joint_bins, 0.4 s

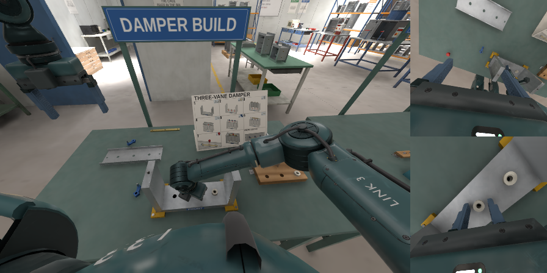R joints 83 -12 -116 88 69 -73 123, 356 106 42, 25 -7 -97, -25 -97 0, 40. L joints 148 77 -124 106 109 -109 54, 361 407 384, 0 0 -100, 43 -90 0, 110. Torso joints 483. Base. Head 11 42. Camera 111 16 577, 73 14 -67, 19 -98 0

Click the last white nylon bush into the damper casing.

145 134 137 143 141 122 128 93 129 126 129 126 129 126 128 255 124 128 128 128 128 128
